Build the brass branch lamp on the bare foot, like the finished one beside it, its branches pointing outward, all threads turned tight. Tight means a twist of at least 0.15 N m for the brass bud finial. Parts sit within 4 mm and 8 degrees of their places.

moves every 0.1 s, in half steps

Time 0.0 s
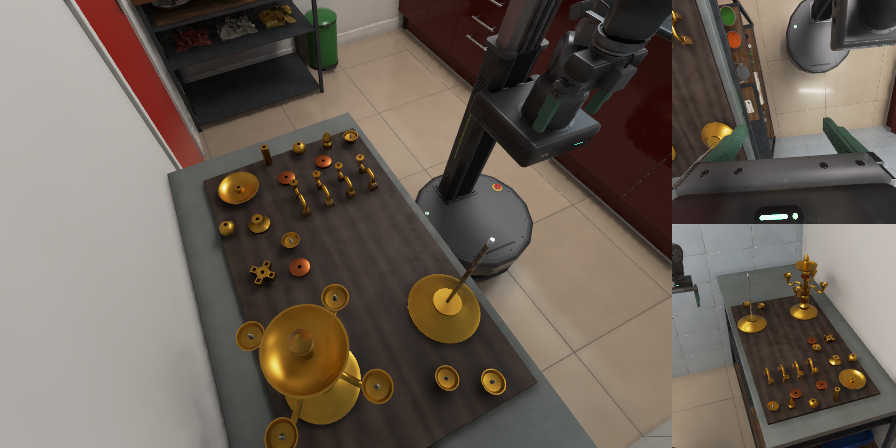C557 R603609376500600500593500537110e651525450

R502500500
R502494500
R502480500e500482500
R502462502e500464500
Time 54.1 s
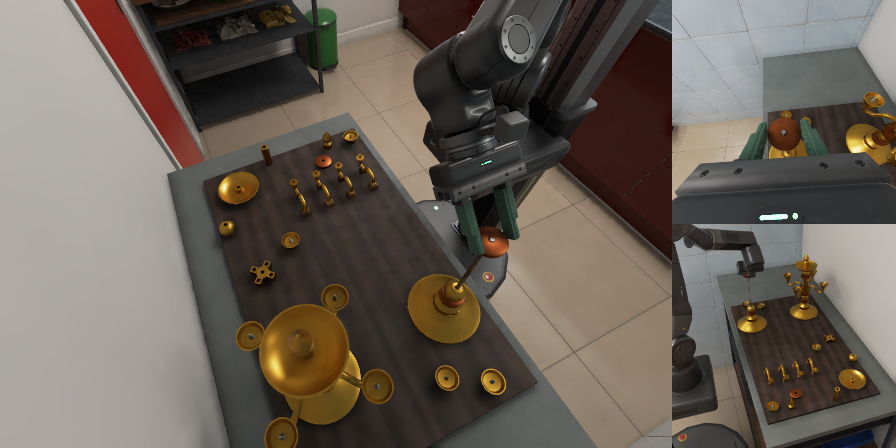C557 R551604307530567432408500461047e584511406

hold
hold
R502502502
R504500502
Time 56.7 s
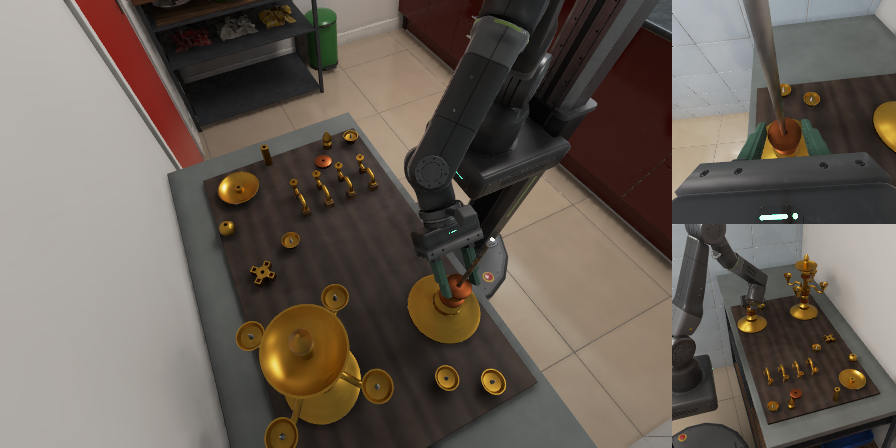C557 R551646307529567431408500461061e564523380

R502498502
hold
hold
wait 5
R493490523
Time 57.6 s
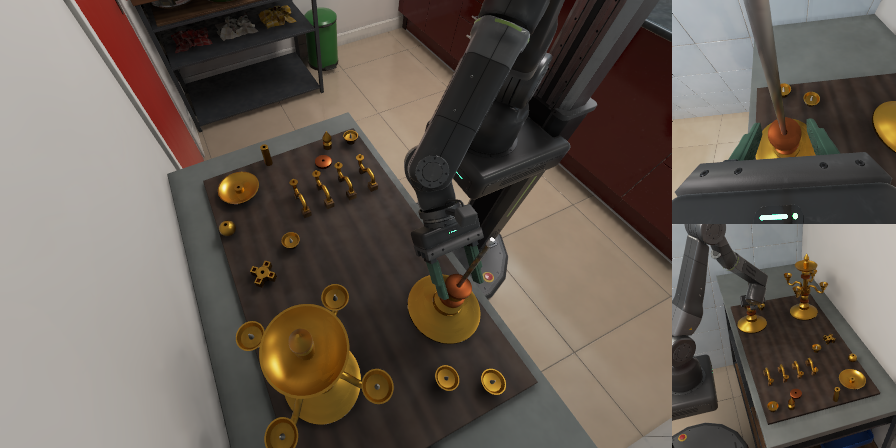C557 R551646307529567431408500461064e564523380

R481486544
R464486548500504500500
R449494542500508500514
R423504535500514500500
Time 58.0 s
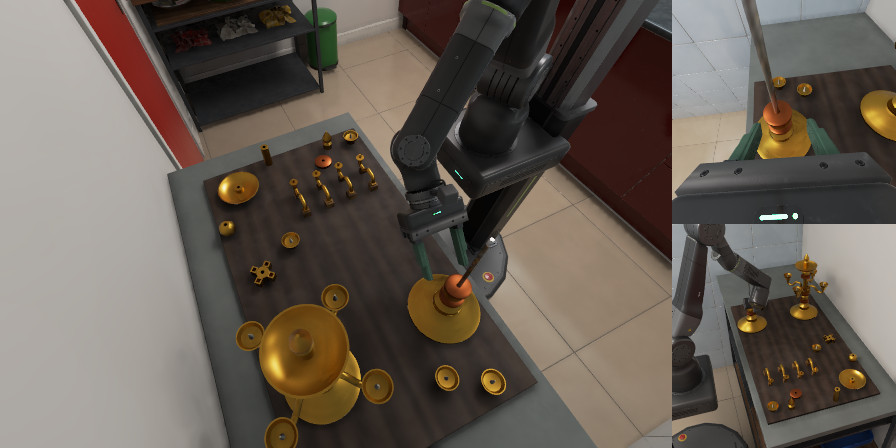C557 R544643316527567431407500463064e562521386

R400514528500520500500
R388518525500524500500
R386518522500526500500
R386520522500526500500
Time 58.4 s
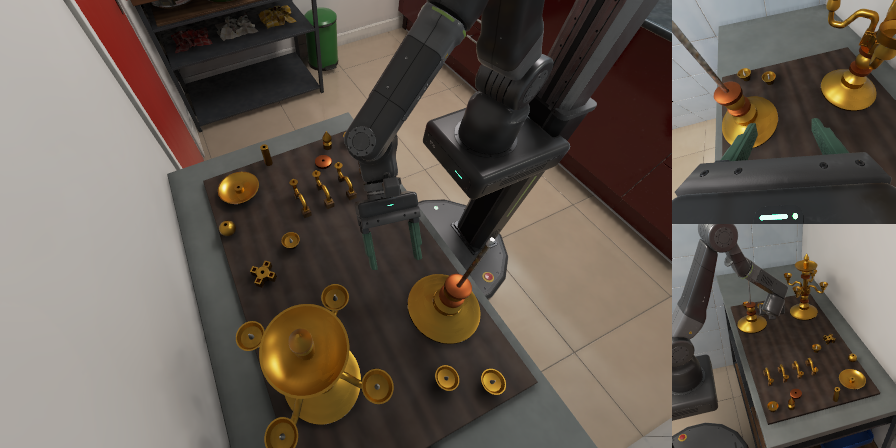C557 R520647321515567427402500480078e550525388

R386520522500526500500
R386518522500526500500
R386518524500526502500
R386518524500526502500
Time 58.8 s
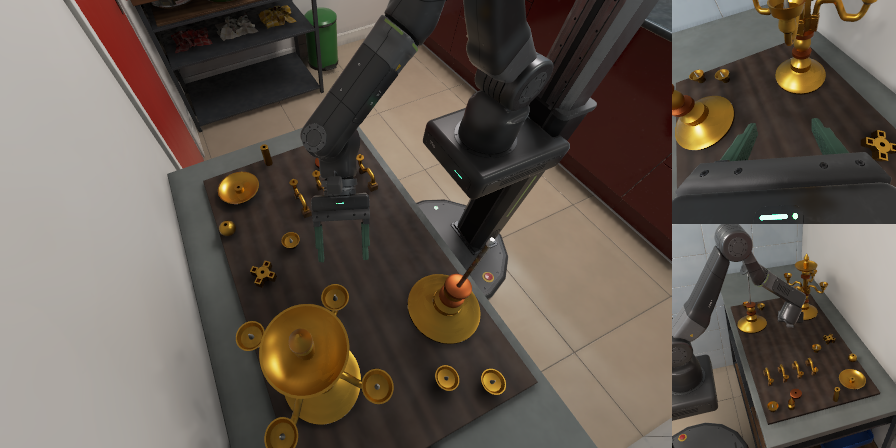C557 R494652326501566425400500499078e538531390

R386518524500526500500
R386518522502526500500
R388518523502526502500
R397516522500524502500
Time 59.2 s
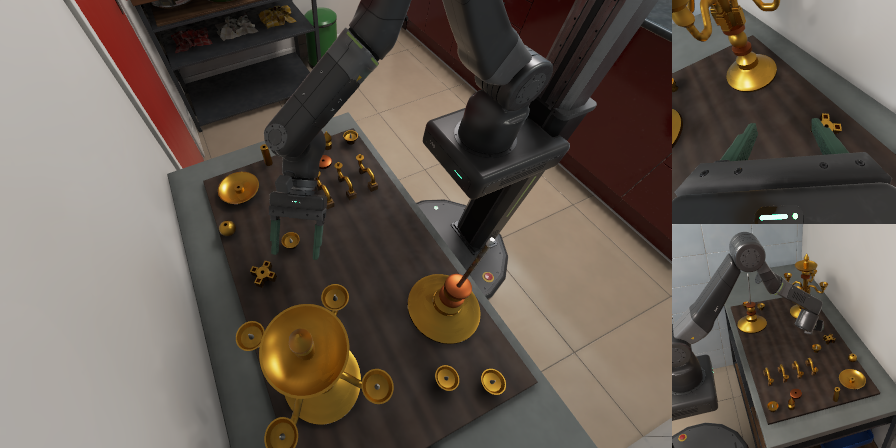C557 R469656331487567427402500518078e528539391

R409514519500522500500
R432510514500516500500
R459506509500510502500
R481502506500506502500
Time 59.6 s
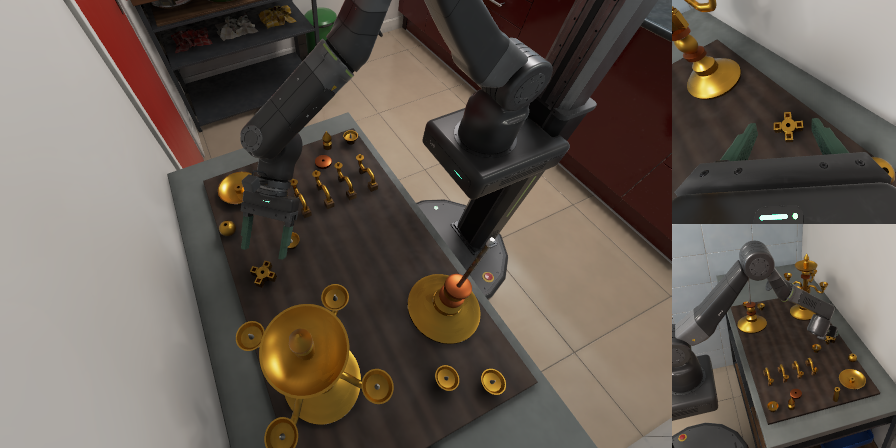C557 R453659335478567429405501530078e521544392

hold
hold
hold
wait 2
R504498498
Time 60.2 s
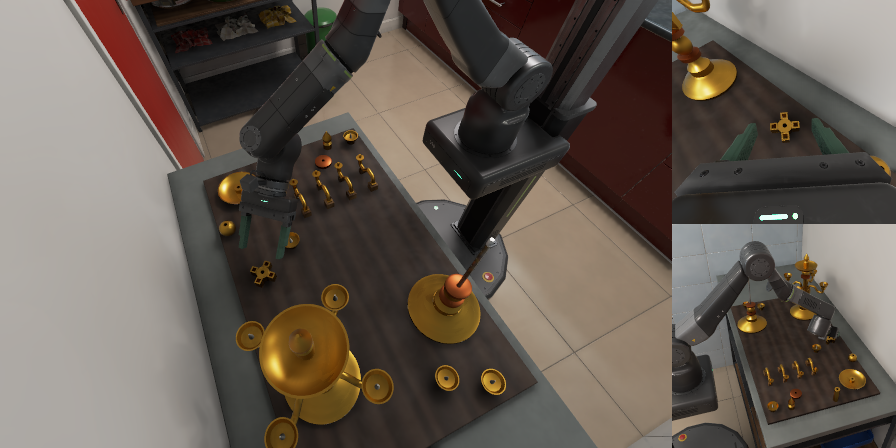C557 R452659335477567429405500531078e521545392

hold
hold
hold
R497522490
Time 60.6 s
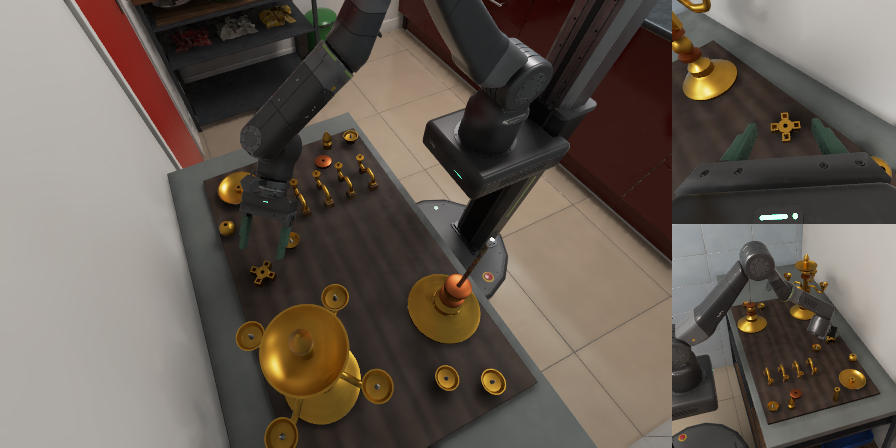C557 R452659334477567429405500531078e521544392

R494544479
R493552475
R495546477
R496538481
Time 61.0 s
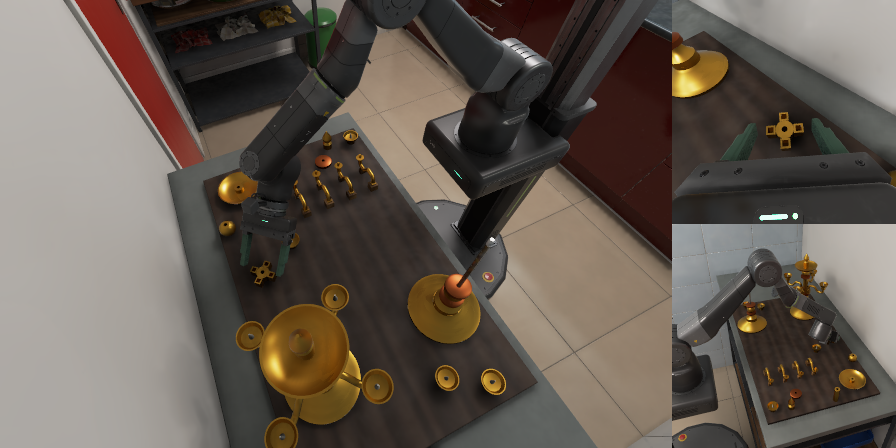C557 R450671329477567429405500531078e516552388

R498528486
R499514494
R502504500
hold
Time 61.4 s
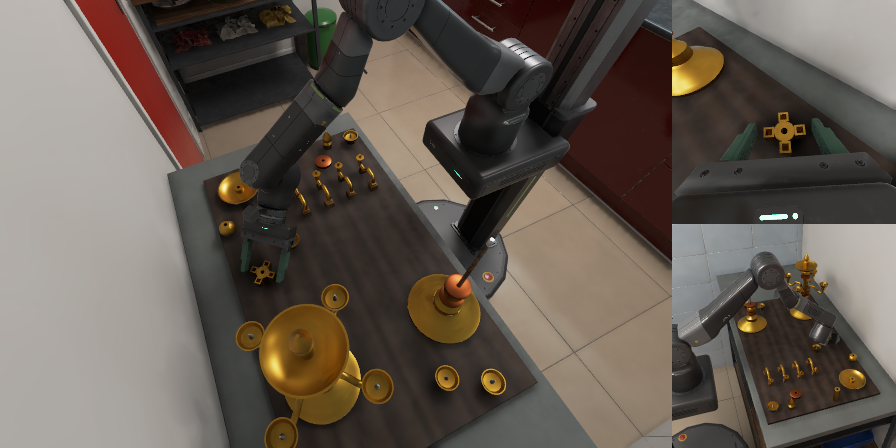C557 R450674328477567429405500531078e514556386

R502498500500500500460
R502498500500500500460
R502498500500500500460
R502498500500500500460
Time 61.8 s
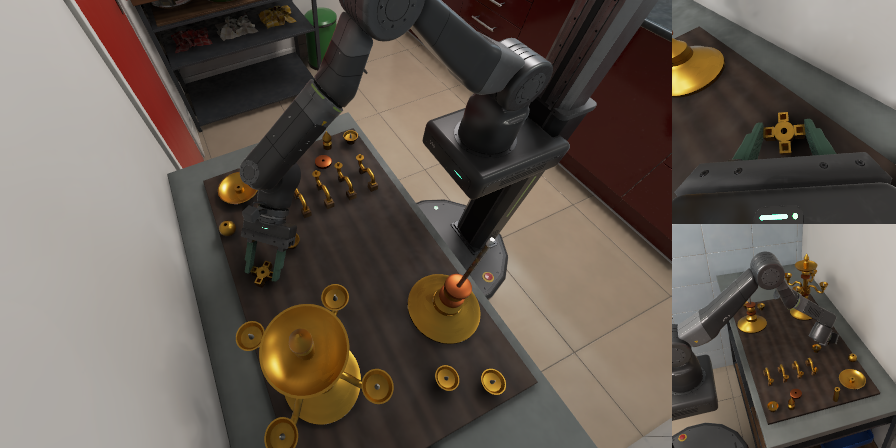C557 R450674328477567429405500531057e514556386

R502498500500500500490
R502498500500500500490
R502498500500500500490
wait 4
R508472501500498500500
R520444498500496500500
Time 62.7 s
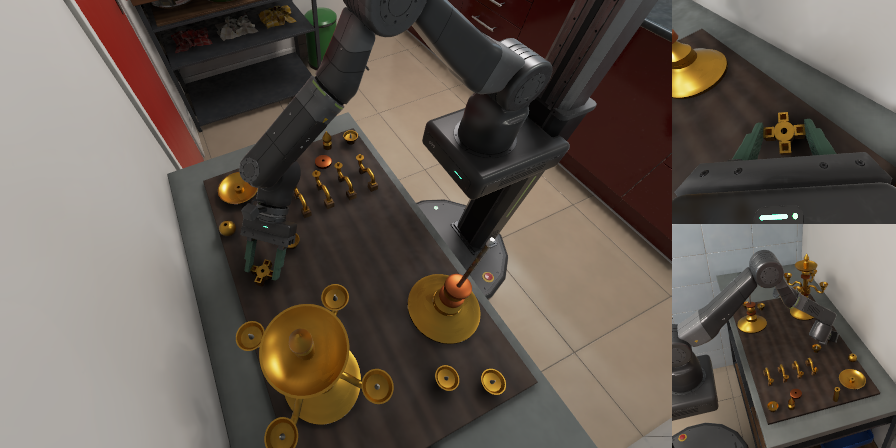C557 R451670327478567429405500530058e515554386

R549424496500490502500
R577416493500484500500
R595416493500478500500
R604420492498476500500
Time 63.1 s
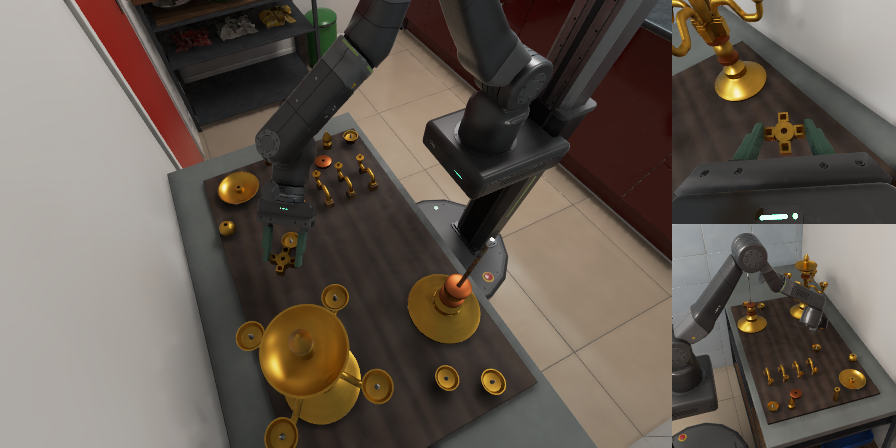C557 R468653326487567427402500518058e528540389

R608422493498476500500
R608420493500476500500
R608420493500476500500
R606422493500476500500
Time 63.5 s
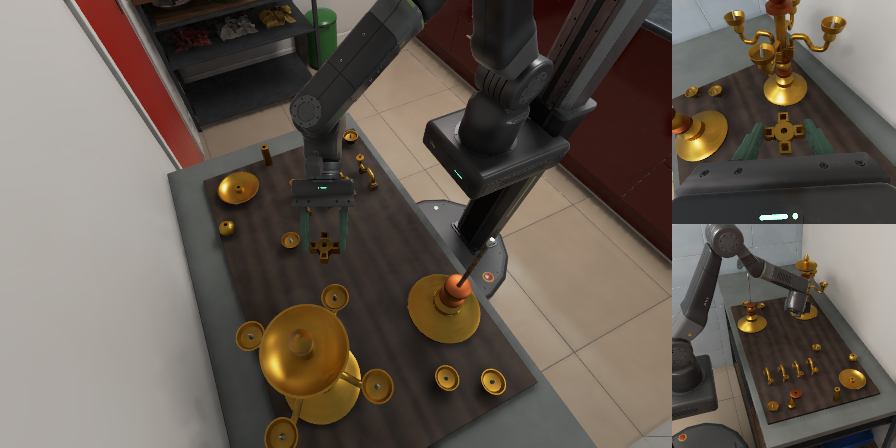C557 R492636324499567426400500500058e545526393

R606422493500476498500
R606420493500476498500
R608420493498478500500
R608422493498478500500
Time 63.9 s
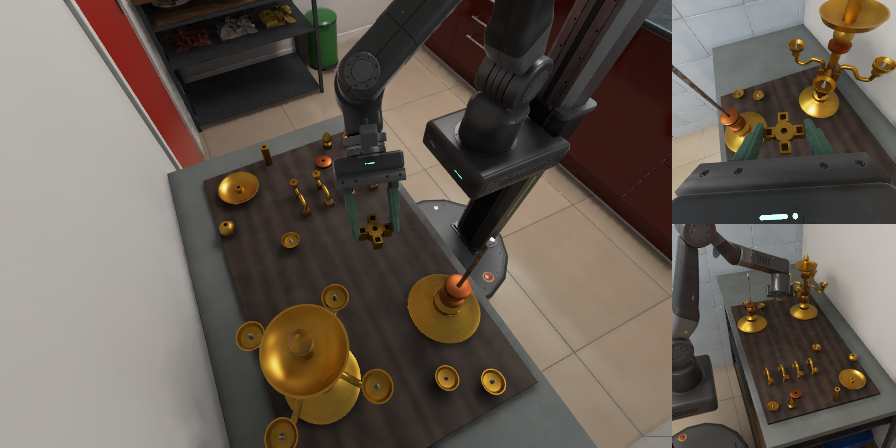C557 R515619322512567426401500483058e564516400

R606420493500476500500
R603420494500476500500
R601424494500476500500
R593432495500478498500
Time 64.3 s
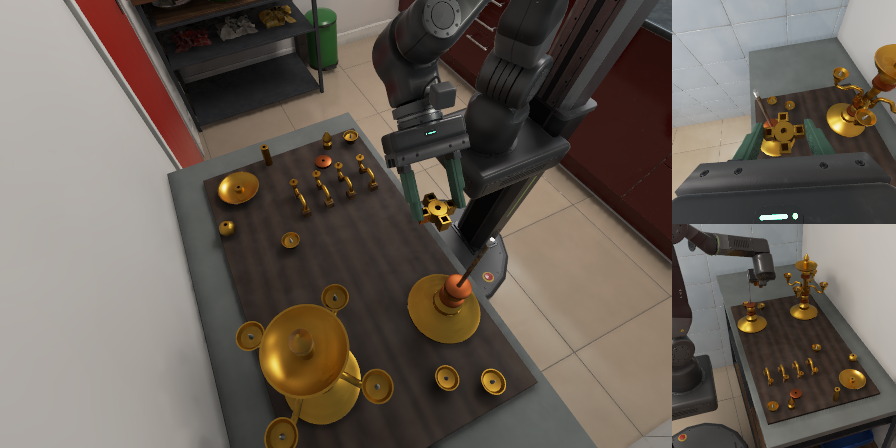C557 R537602321525567430406500466058e582510409

R571446497498484498500
R547464498498490500500
R522482499
hold
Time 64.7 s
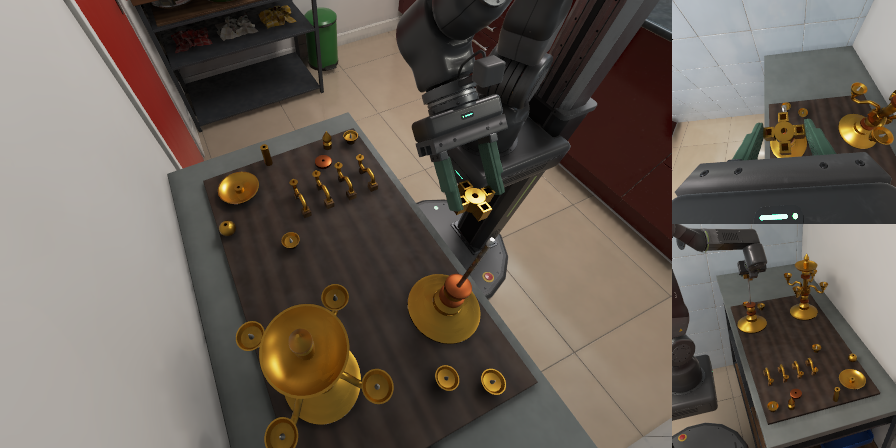C557 R546596320529567432408500461058e588509415

hold
hold
R500496502
R505496491
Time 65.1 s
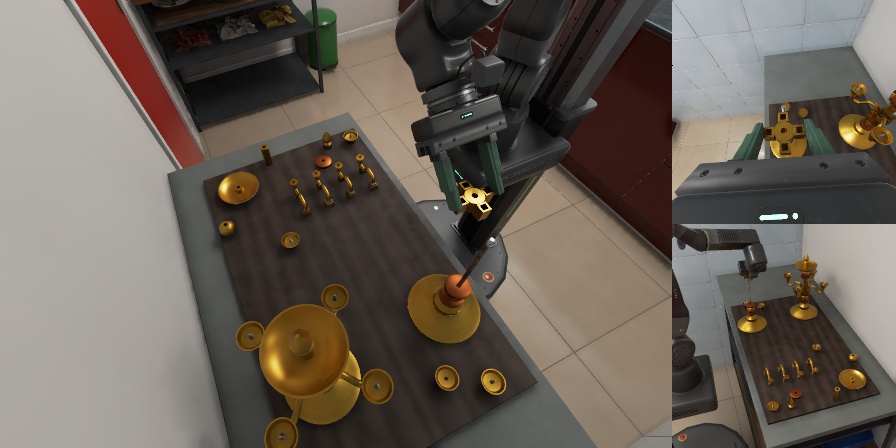C557 R546596320529567432408500461058e588509415

R514498469
R520500454
R522500448
R519504456
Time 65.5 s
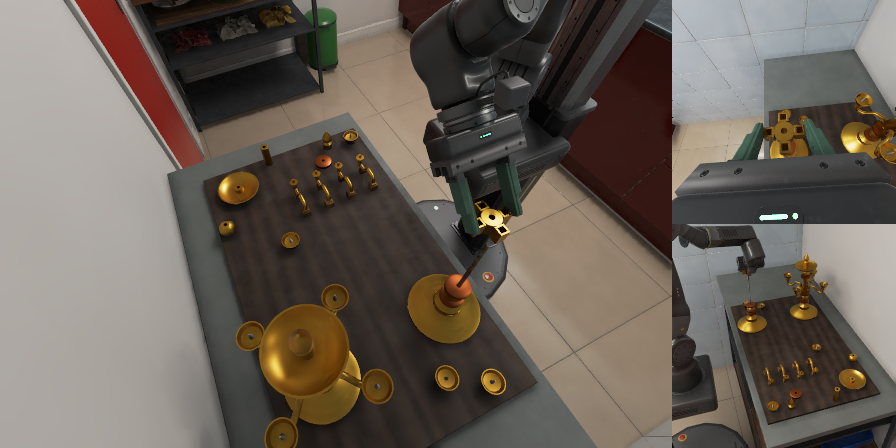C557 R550596310529567432408500461058e587509411

R513510473
R505516489
R500520498
R500522502
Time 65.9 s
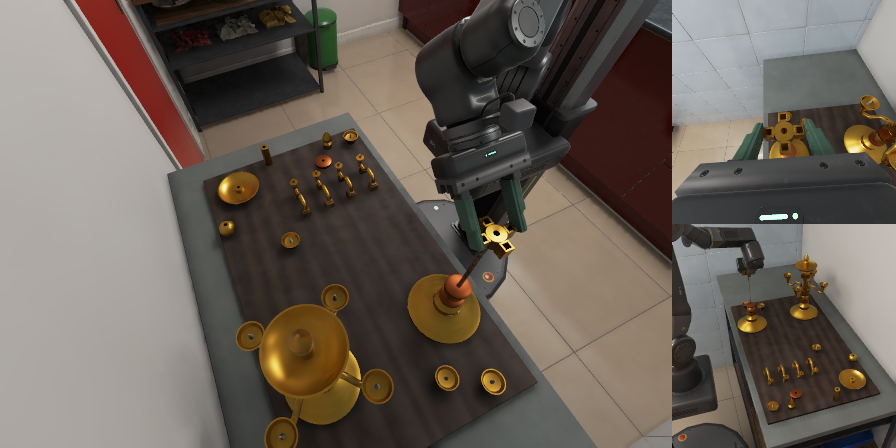C557 R551601307529567432408500461058e585510408

R500520502
R500512502
hold
hold
R500500504
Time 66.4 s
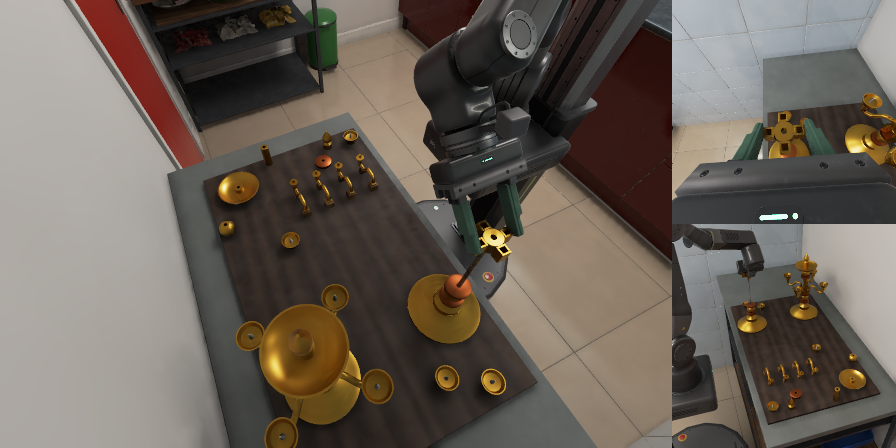C557 R551602307529566431408500461058e584510406

R501498506
hold
hold
R500500502
R500502502
hold
R500502500
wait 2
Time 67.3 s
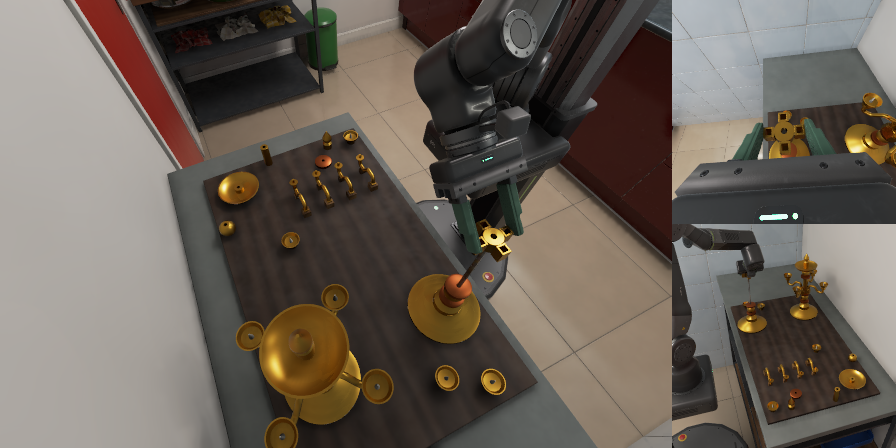C557 R551602307529566431408500461058e584510407

R500500498
hold
R498500498
hold
R498496502
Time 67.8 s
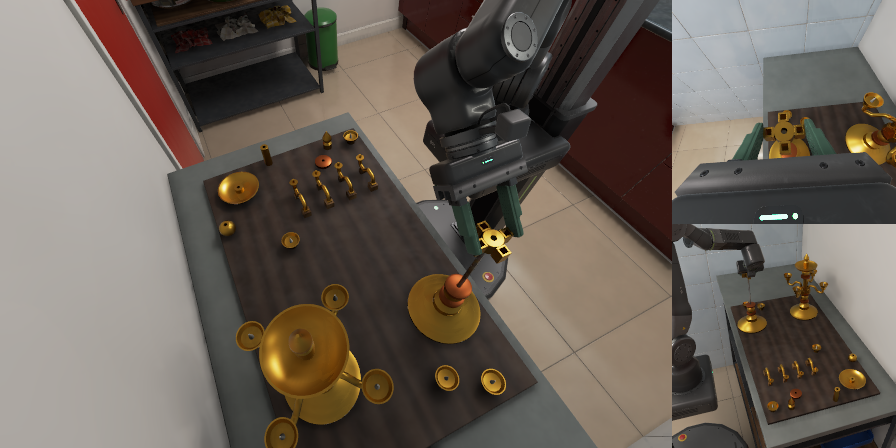C557 R551603307530567432408500460058e584510406

R498494504
hold
R500496504
R502498502
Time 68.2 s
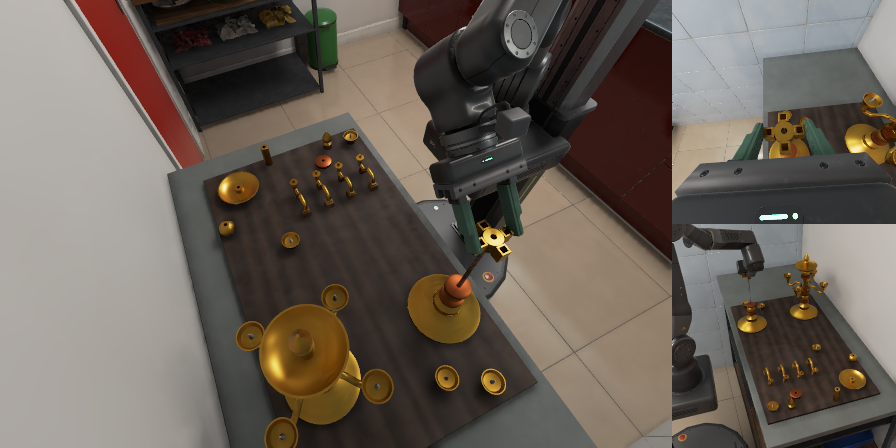C557 R551602307529567432408500461058e585510407

R502500500
hold
R500500502
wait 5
R498498502
R498500504
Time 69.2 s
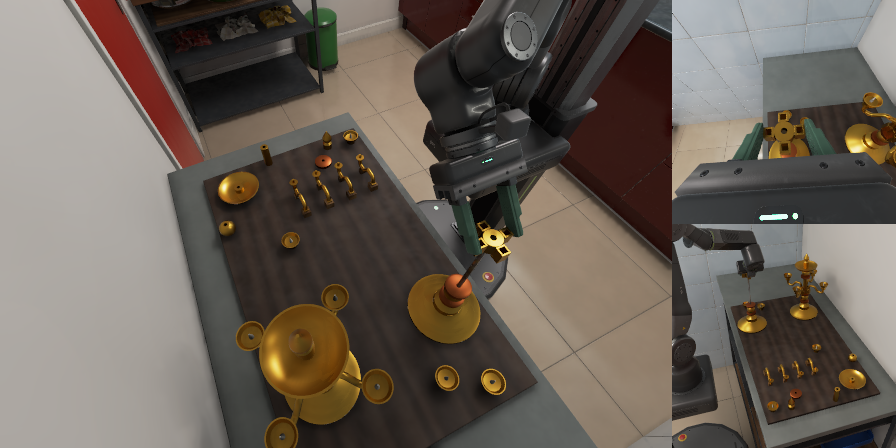C557 R551603307529567432408500461058e584510406

hold
R498498502
hold
R498502502
R498522502
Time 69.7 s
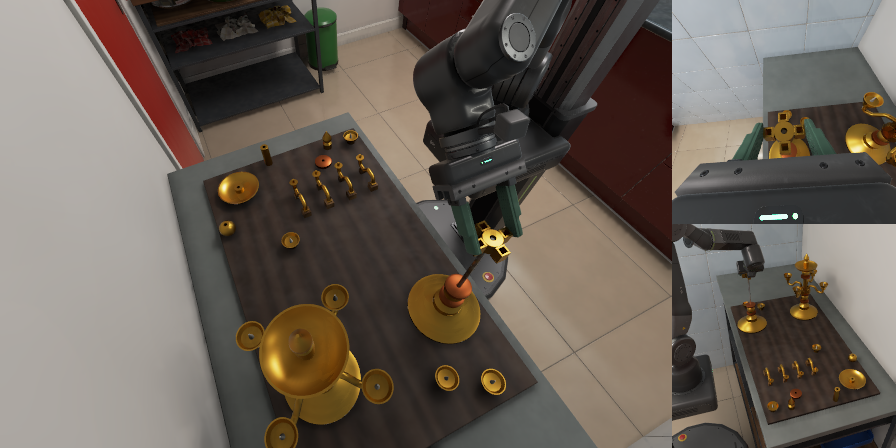C557 R551603307530567432408500460058e584510406

R498548502
R498572502
R498588502
R498596504
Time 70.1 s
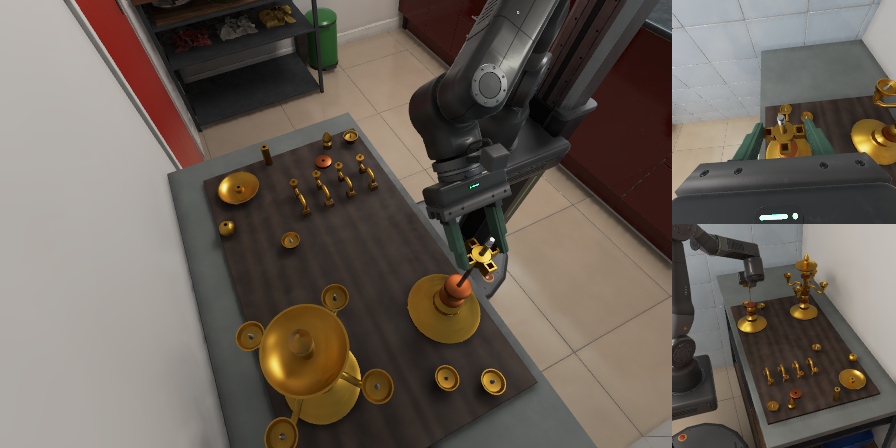C557 R551618307530567431408500460058e578513398

R498596504
R500584502
R500568502
R500548504
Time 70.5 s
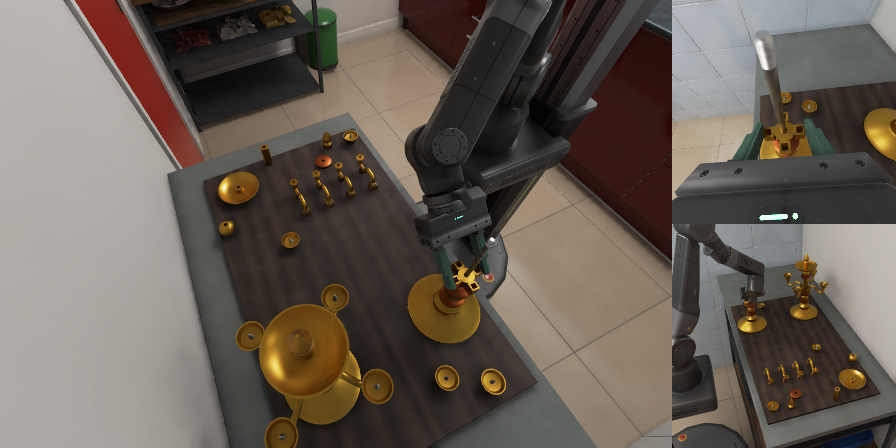C557 R551637307529567431408500461058e569519386

R500530504500500500517
R500514502
hold
hold
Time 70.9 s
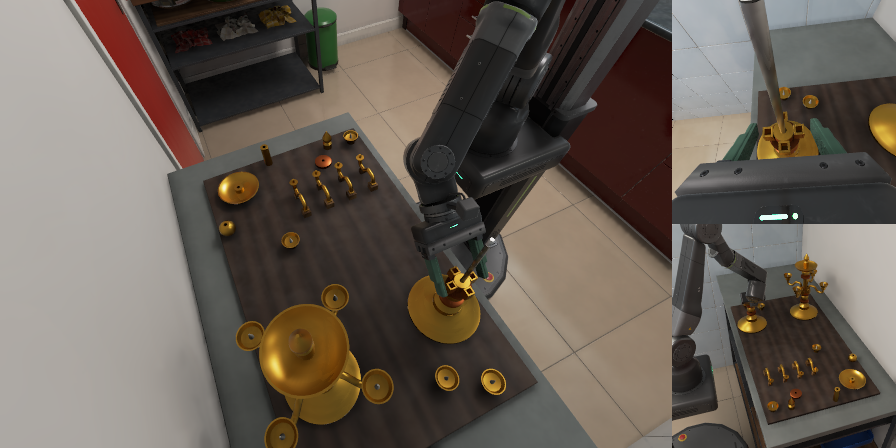C557 R551641307529567431408500461075e566521383

hold
hold
hold
hold
R491490527
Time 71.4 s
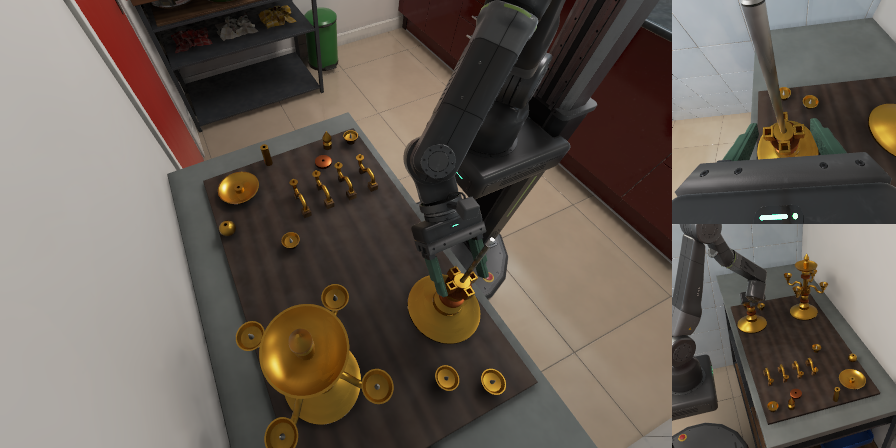C557 R551641308529567432408500461075e566521383

R475484553
R455488575
R437496585500500500468
R423504587
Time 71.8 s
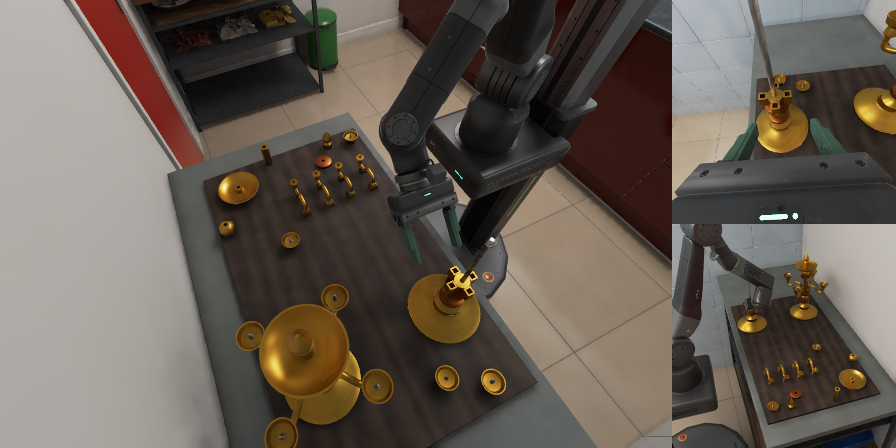C557 R539639324529566431408500461075e563519391

R417512589
R415516588
R415516588
R415516588
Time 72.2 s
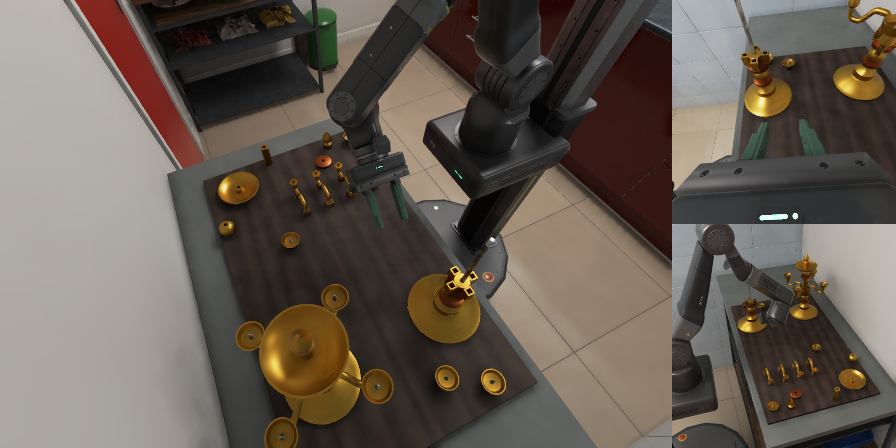C557 R520642343530566431408500461043e551522398

R413514588
R415514588
R415514588
R415516588
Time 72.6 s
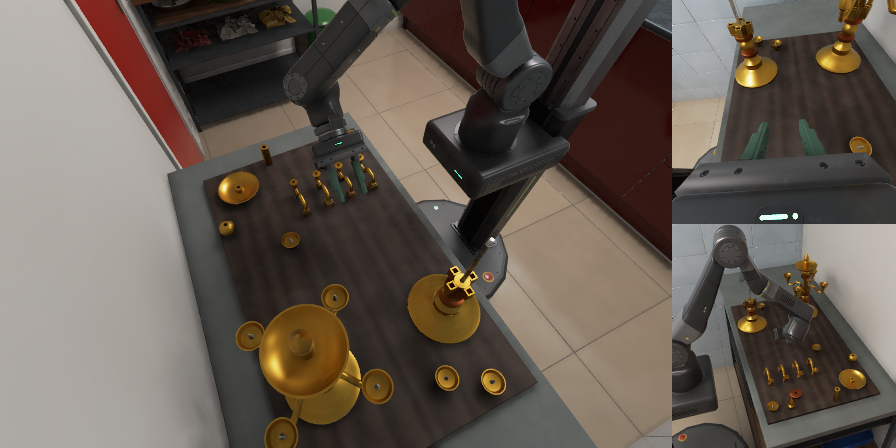C557 R501646363530566431408500461043e537527406

R415516588
R415514586
R415514586
R417514587
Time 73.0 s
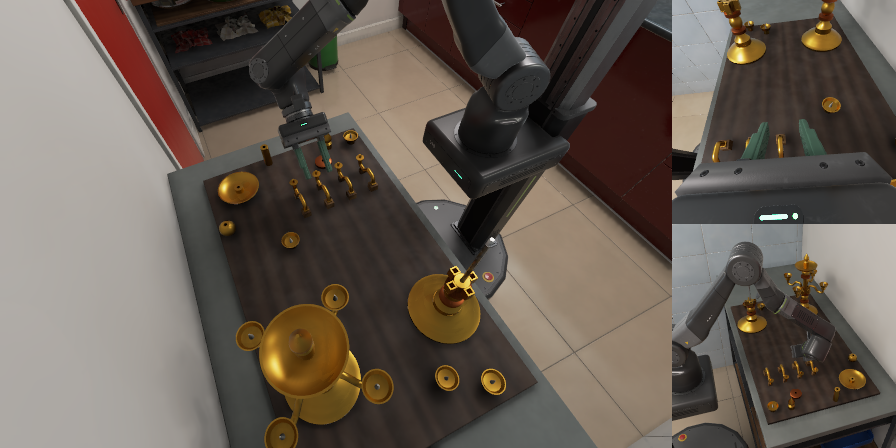C557 R482649383530566431408500461043e525535416

R417514587
R415514584
R415514584500502500500
R417514587
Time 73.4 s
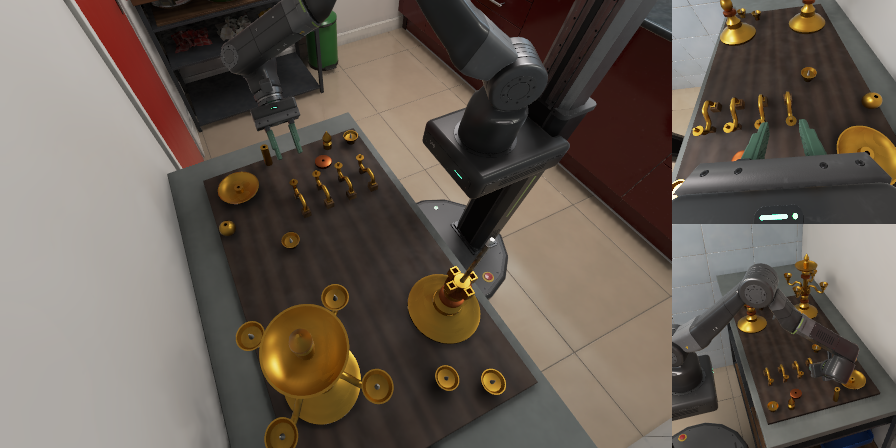C557 R462652402529566431408501461043e513547426

R417514587
R419514583
R424512575
R442508560
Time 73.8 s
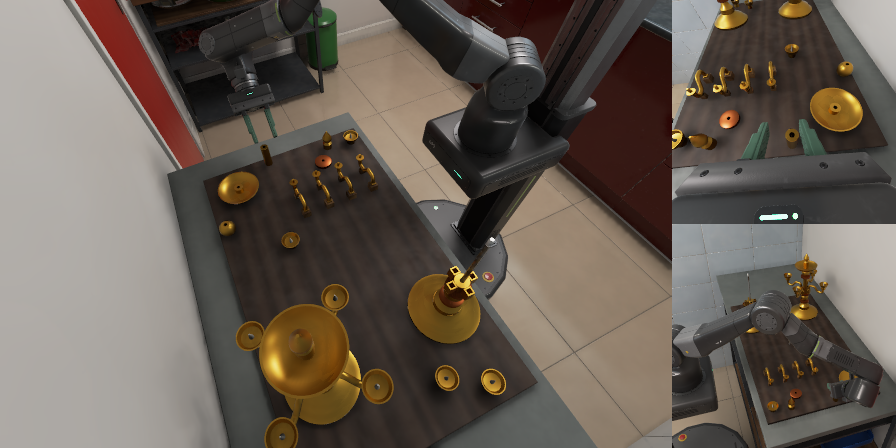C557 R445655420530566431408501461043e503562436

R463506540
R484502518
hold
hold
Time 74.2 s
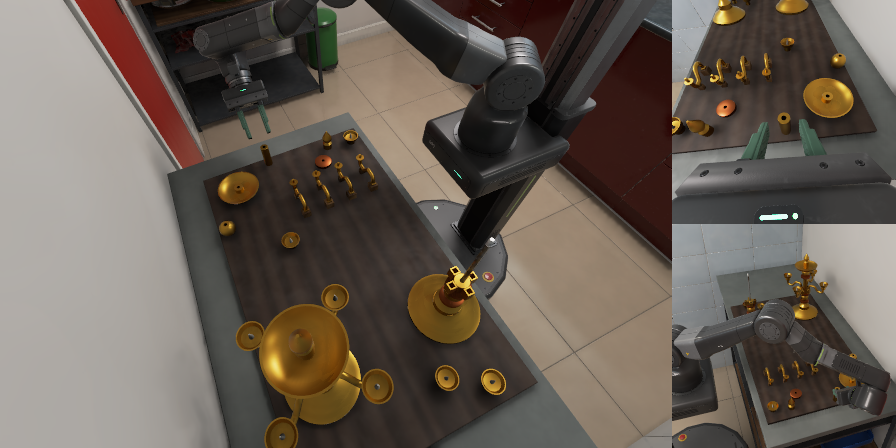C557 R441656424529566431408500461043e500568439

hold
R502498498
R502498496
R503496494
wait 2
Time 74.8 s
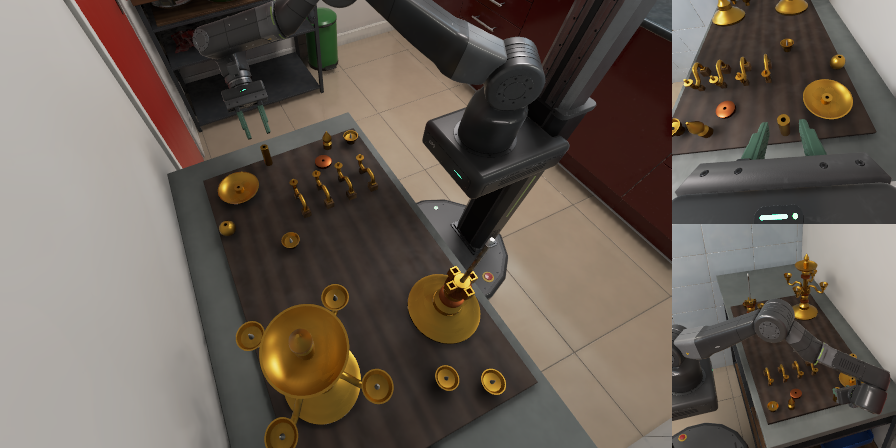C557 R441656423529566431408500461043e500567439

hold
R509522489
R513544477
R513552473
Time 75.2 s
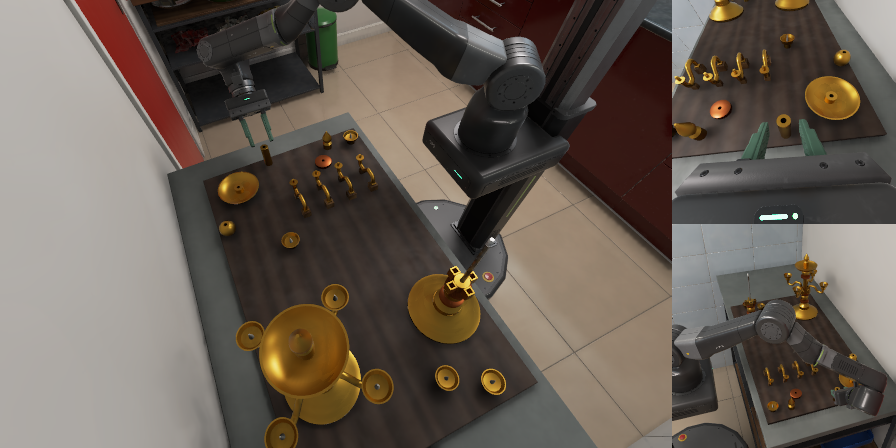C557 R442662420529566431408500461043e499569438

R513546475
R512538481
R510528485
R505514491
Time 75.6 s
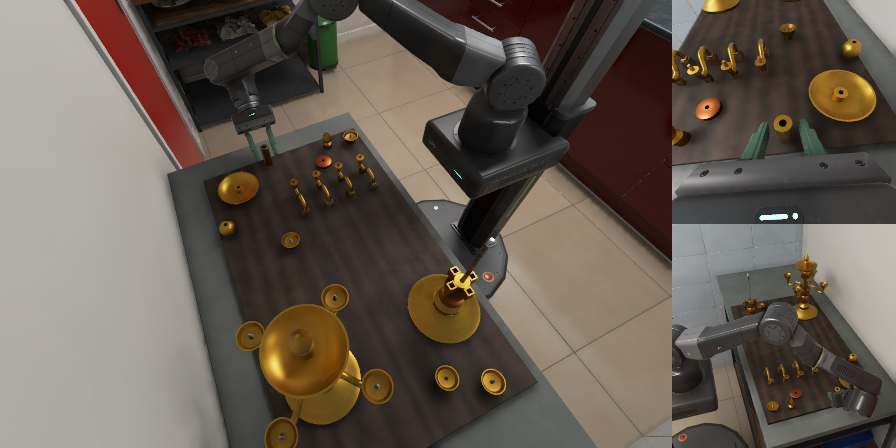C557 R444670416529566431408500461043e498572436

hold
R502498500
R504498500502500500460
R502498500502500500460
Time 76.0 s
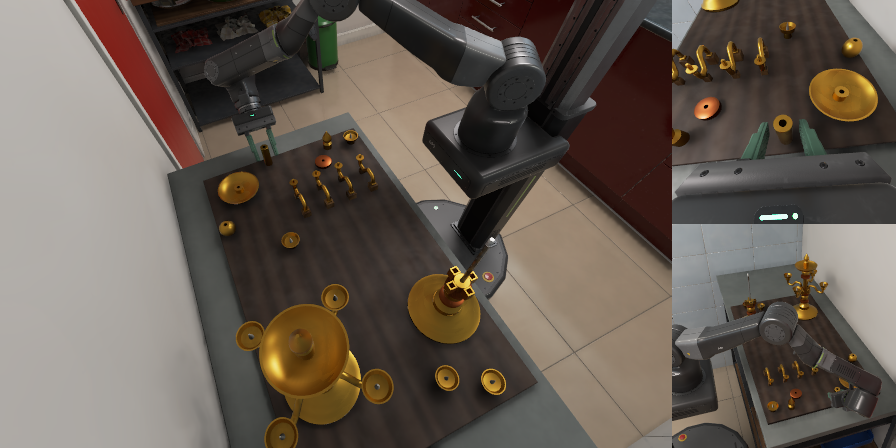C557 R444670417529567432408501461043e498572436

R502498498500500500460
hold
R502498498500500502474
hold
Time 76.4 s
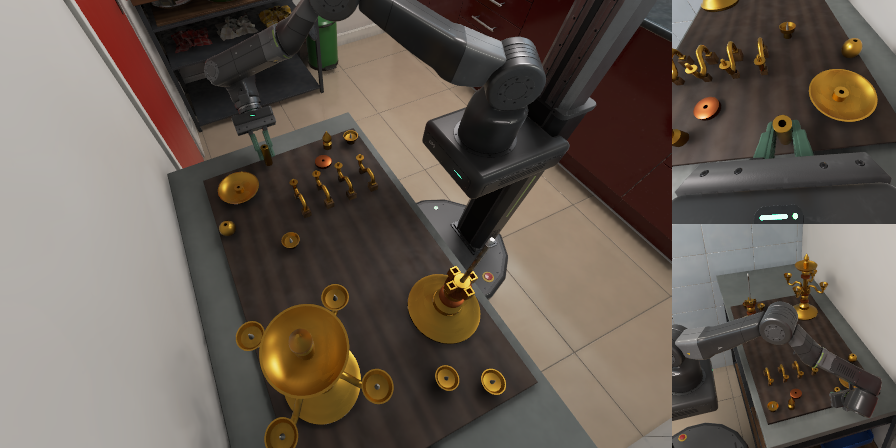C557 R444670416529567431408500461021e498572435

R502498498500500500500
hold
hold
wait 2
R509472495
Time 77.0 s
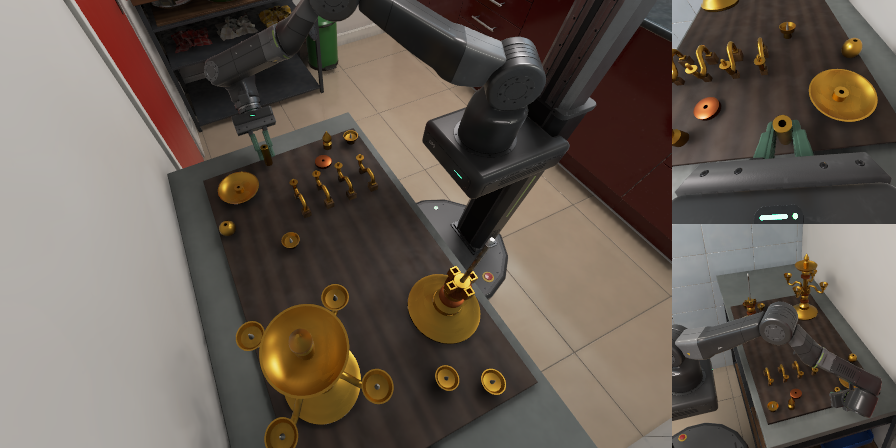C557 R444671416529567431408500461021e498572435

R518446486
R541432463
R564432441
R575434429
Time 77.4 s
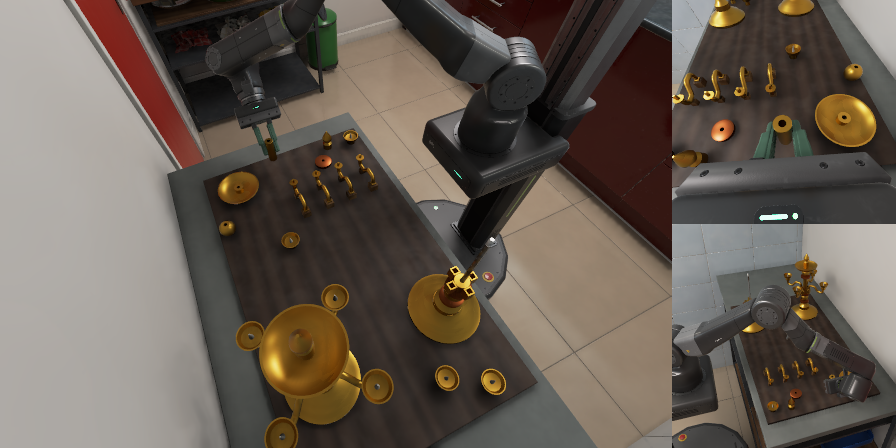C557 R452658409529567431408500461021e505557431

R580438425
R582442423
R584442424
R582442423
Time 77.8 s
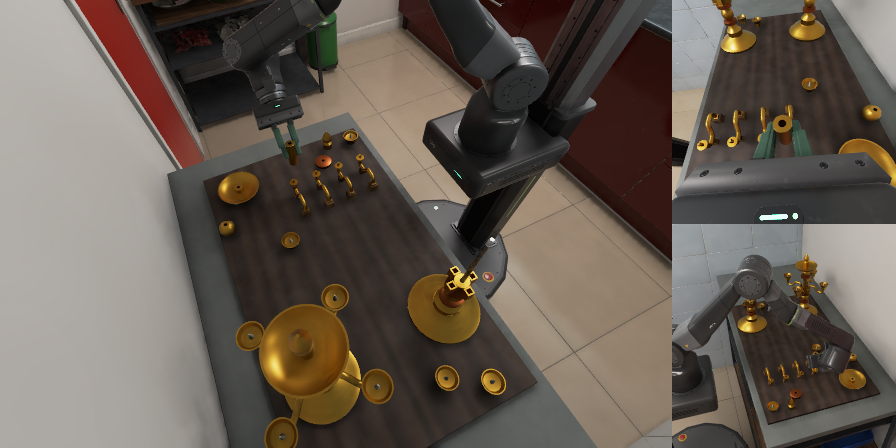C557 R470645392529567431408500462021e520540422

R582442423
R582442423
R582442423
R582442425
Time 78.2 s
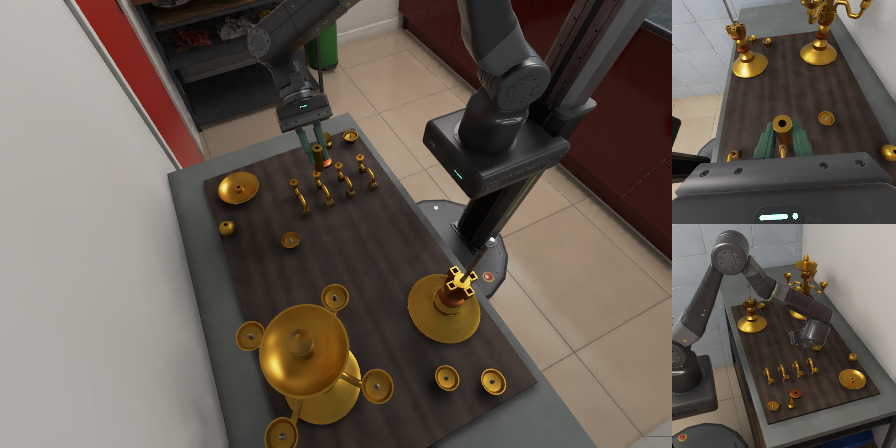C557 R488633375529567432408500462021e537526414

R582442425
R582442425
R582442423
R582442425
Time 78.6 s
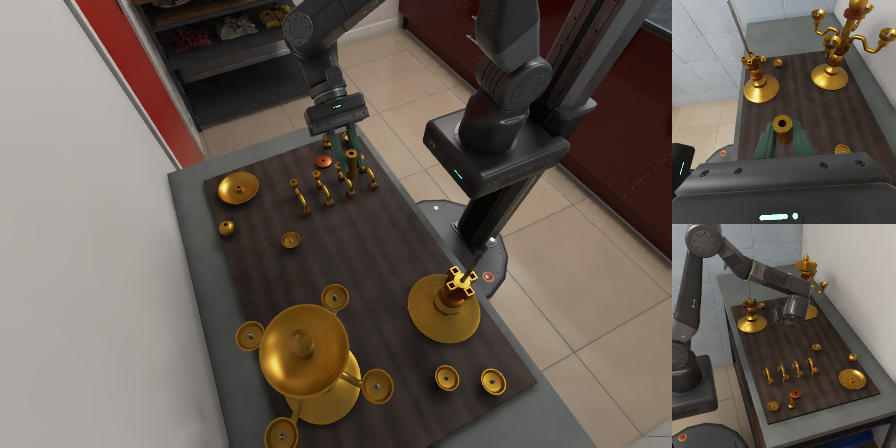C557 R505620358529567432408500461021e556517410

R582442425
R582442425498498500500
R582442425
R580442425
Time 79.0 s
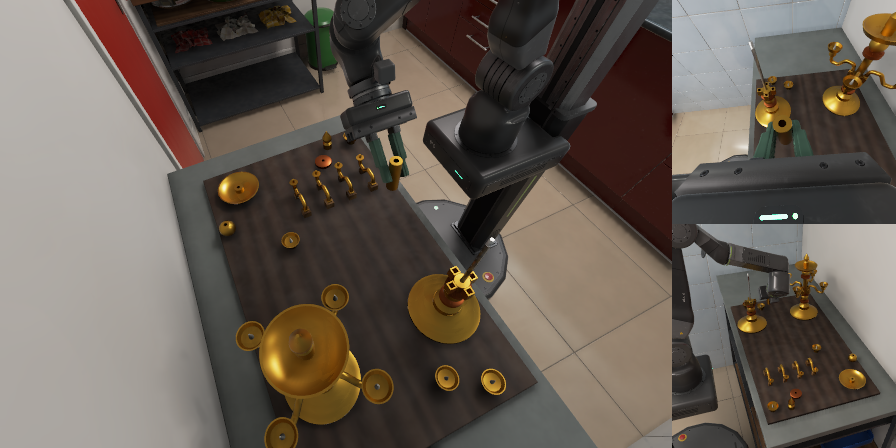C557 R523608341529567432408500461021e575511411

R580442425
R577444427
R573446432
R557458448
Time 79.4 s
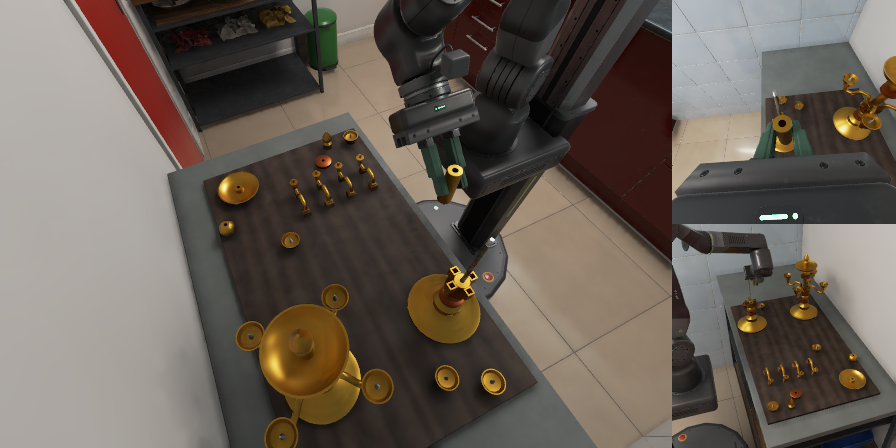C557 R541596325529567432408500461021e587509415

R537472464
R516484482
hold
R500498502
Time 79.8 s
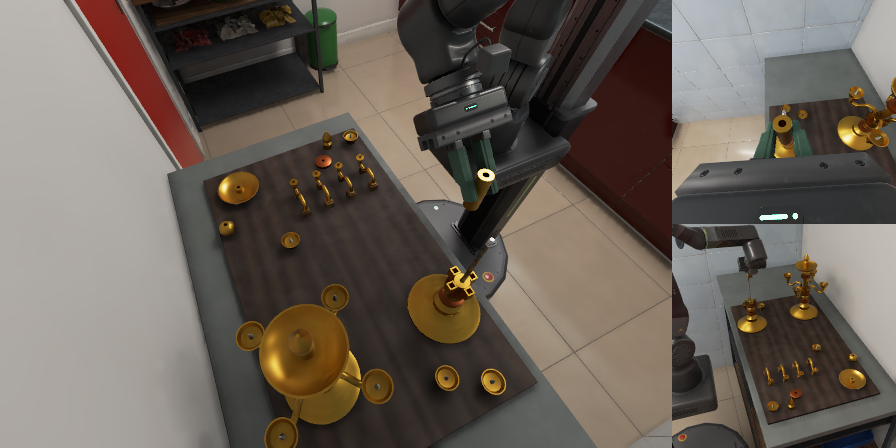C557 R546593320529567431408500461021e590509416

hold
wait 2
R498500504
hold
R498500504
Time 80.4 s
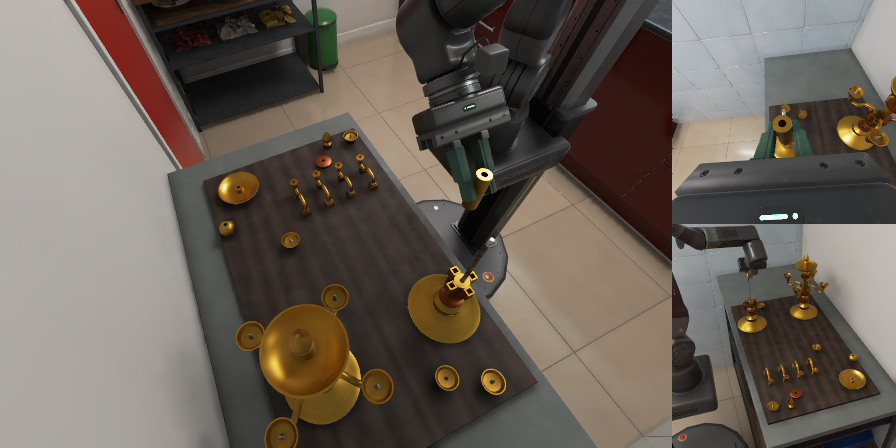C557 R545593320529567431408500461021e589509416

hold
hold
hold
R510498481
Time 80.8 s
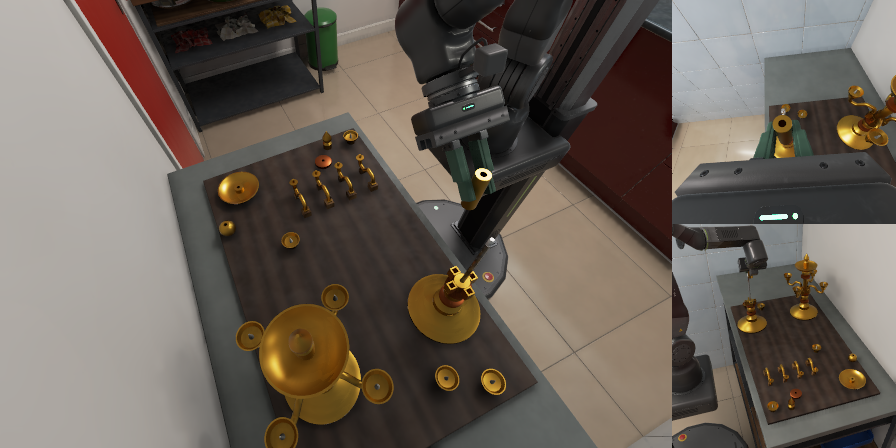C557 R545593320529567431408500461021e589509416

R521498458
R525500447
R524502449
R518506464
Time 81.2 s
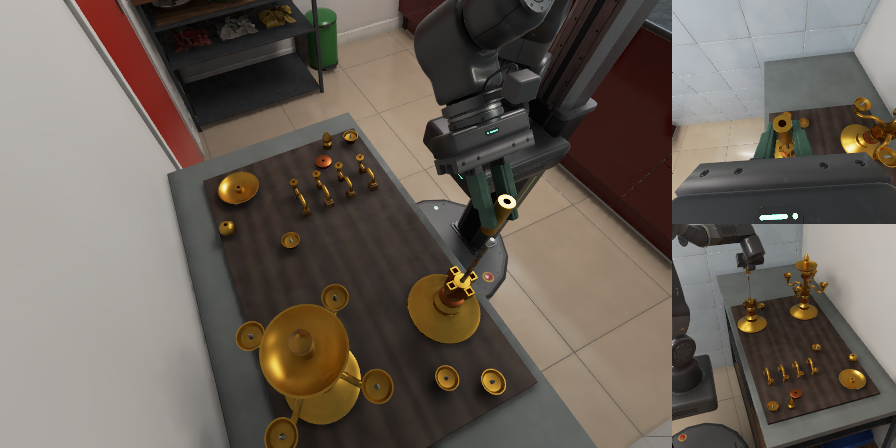C557 R551594309529567432408500461021e588509412

R510512481
R503518494
R502524500
R500522502
